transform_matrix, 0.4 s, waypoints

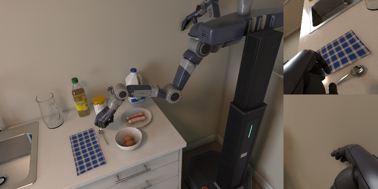R 422 58 417, 2 7 -100, 89 46 5, 96, tips 15 -12 123, 21 106 124, 4 106 125, -13 107 122, -28 104 102. L 114 785 92, 9 1 -100, 12 -99 0, 11, tips 18 -28 107, 17 -66 108, 6 -43 74, -10 -40 66, -21 -39 60. Camera -809 856 877, 79 -26 -55, -36 -93 -8
right matrix: -0.457 0.889 0.018 0.422 0.888 0.455 0.065 0.058 0.049 0.046 -0.998 0.417; gripper: 0.096; thumb: 0.015 -0.012 0.123; index: 0.021 0.106 0.124; middle: 0.004 0.106 0.125; ring: -0.013 0.107 0.122; little: -0.028 0.104 0.102
left matrix: 0.988 0.124 0.089 0.114 0.124 -0.992 0.008 0.785 0.089 0.003 -0.996 0.092; gripper: 0.011; thumb: 0.018 -0.028 0.107; index: 0.017 -0.066 0.108; middle: 0.006 -0.043 0.074; ring: -0.010 -0.040 0.066; little: -0.021 -0.039 0.060

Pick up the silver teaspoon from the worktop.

right matrix: -0.457 0.889 0.019 0.422 0.888 0.455 0.066 0.058 0.050 0.047 -0.998 0.416
left matrix: 0.989 0.121 0.088 0.119 0.120 -0.993 0.015 0.809 0.089 -0.004 -0.996 0.052; gripper: 0.012; thumb: 0.018 -0.027 0.106; index: 0.018 -0.066 0.108; middle: 0.006 -0.044 0.074; little: -0.022 -0.039 0.059
